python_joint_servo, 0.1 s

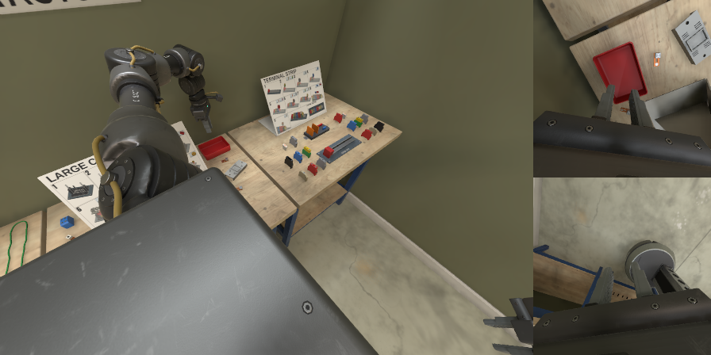R joints 109 37 -123 119 -64 4 -138, 460 -270 152, 0 0 -100, -81 -59 0, 30. L joints 120 83 -137 56 -77 15 -153, 332 780 140, 5 -3 -100, -59 -80 0, 25. Torso joints 822. Base. Head 51 51. Camera 98 59 652, 39 48 -78, 78 -63 0
right.servo_j([1.910, 0.643, -2.154, 2.072, -1.114, 0.067, -2.409])
right.gripper.move(0.030)
left.servo_j([2.100, 1.441, -2.383, 0.979, -1.338, 0.265, -2.667])
left.gripper.move(0.025)
torso.move(0.822)
base.move(0.000, 0.000, 0.000)
head.move(0.890, 0.897)

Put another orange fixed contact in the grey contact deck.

left.servo_j([2.179, 1.577, -2.337, 0.975, -1.417, 0.148, -2.825])
